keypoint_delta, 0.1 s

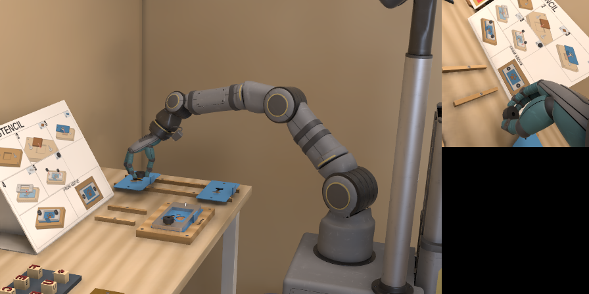R -197 609 1816, 1 100 0, -99 1 -11, 20, tips 12 23 105, 20 55 105, 5 57 105. Base. Camera 1549, 1 28 96, 100 -4 0

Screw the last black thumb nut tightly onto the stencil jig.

R500498500485499499515499502t502519494i499490497m500488495 B500500500
